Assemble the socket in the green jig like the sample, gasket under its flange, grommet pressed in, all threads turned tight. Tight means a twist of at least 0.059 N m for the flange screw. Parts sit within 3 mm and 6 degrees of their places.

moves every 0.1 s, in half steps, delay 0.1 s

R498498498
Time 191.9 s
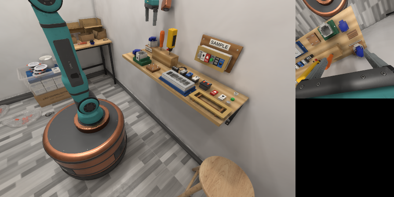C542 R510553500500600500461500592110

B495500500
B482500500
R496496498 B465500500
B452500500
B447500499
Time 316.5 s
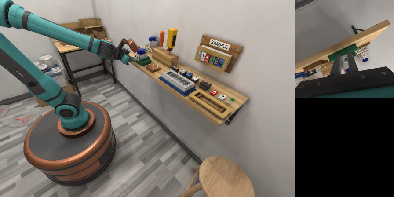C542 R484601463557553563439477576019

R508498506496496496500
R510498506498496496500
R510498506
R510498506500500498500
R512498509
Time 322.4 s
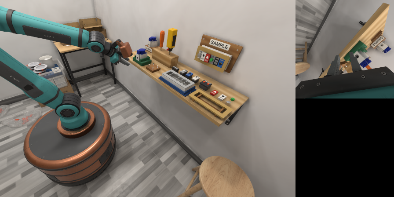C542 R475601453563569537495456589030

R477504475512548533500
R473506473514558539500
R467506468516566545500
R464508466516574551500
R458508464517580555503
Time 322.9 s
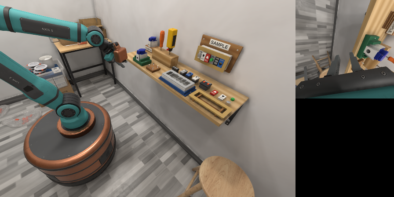C542 R469603447553582521545452575030

R456508464519582559500
R454508464519584559500
R452506466519584559500
R453506472517580557500
R457504476518572551500
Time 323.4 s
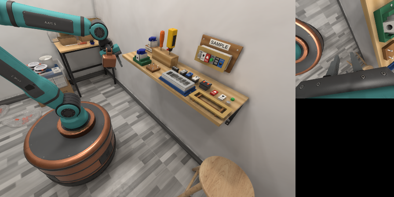C542 R459604440524597510593474525033

R463504480514560545500
R471500485512550537500
R479500489509536528500
R486500493505522516500
hold
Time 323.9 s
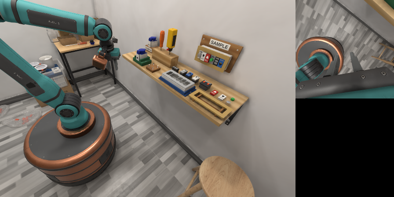C542 R453605436503599514599498489033

hold
hold
R500498500
hold
hold
hold
R500500500
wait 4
B496500500
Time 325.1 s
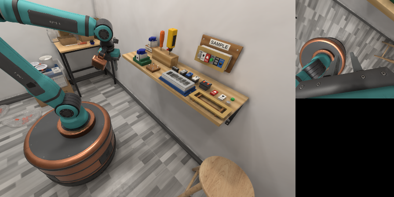C542 R453605436503599514599499488033

B487500500
B474500500
R496496498 B462500500
B452500500
B444500500
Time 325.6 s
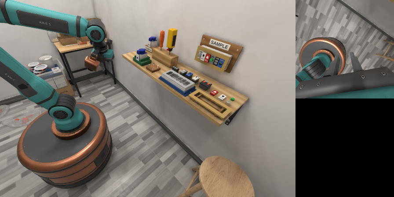C542 R440605431503599514599499488033

B438500500
B433500500
B430500499
B429500499
B430500500
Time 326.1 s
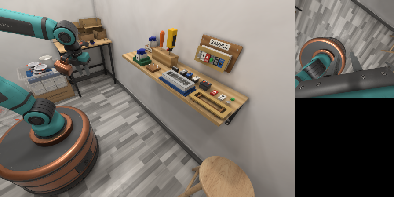C542 R409605417503599514599499488033

B434500500
B440500500
B448500500
B457500500
B468500500
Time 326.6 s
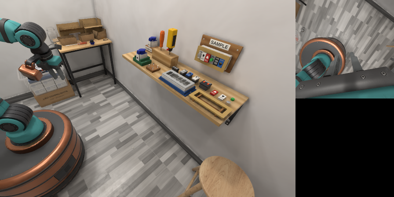C542 R382605406503599514599499488033

B480500500
B491500500
hold
hold
hold
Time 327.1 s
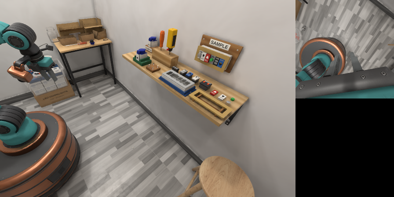C542 R378605404503599514599499488033

hold
R516532503496500500500
R534568506490500502500
R552602508486500501500
R560614509484500501500
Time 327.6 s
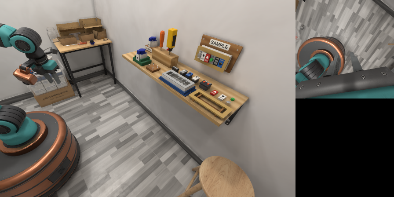C542 R382614405502600509599499488033

R566628509482500501500
R572640511480500503500
R576650512478500503500
R578652512478500501500
R578652512478500501500
